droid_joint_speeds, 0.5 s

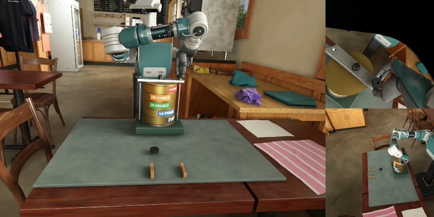R joints 102 12 -82 77 136 -112 -98, 429 52 264, 1 0 -100, -100 6 -1, 28, tips 15 22 125, 24 65 126, 6 65 126, -10 40 66, -22 39 60. Torso joints 565. Base. Camera 1266 -282 412, -90 28 -33, 28 96 6

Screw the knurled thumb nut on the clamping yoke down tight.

[0.01, 0.14, -0.02, 0.12, 0.03, 0.27, 0.37, 0.90, 0.001, 0.035, -0.008, -0.003, -0.012, -0.004, 0.000, -0.007, -0.005, 0.000, 0.000, -0.006, 0.002, 0.002, -0.006, -0.001, 0.000, 0.000, 0.000]
